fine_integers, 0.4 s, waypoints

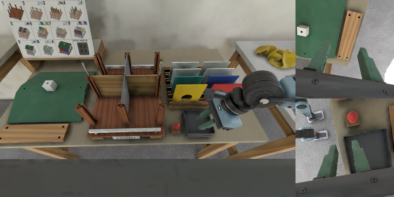R 366 -198 885, -1 37 -93, 100 3 0, 26. L 424 410 1103, -1 1 -100, -100 -2 1, 50. Base. Head 0 56. Camera 179 0 1315, 57 0 -83, 0 -100 0
36572,-19836,88457,-19833,-20416,-3744,2608,42365,41000,110271,22395,-22010,-167,5012,0,0,0,-16,9702

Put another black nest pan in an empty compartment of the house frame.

35747,-19410,80537,-19917,-20277,-3695,2608,42343,40965,110351,22399,-22014,-160,5012,3,-4,1,-21,9700
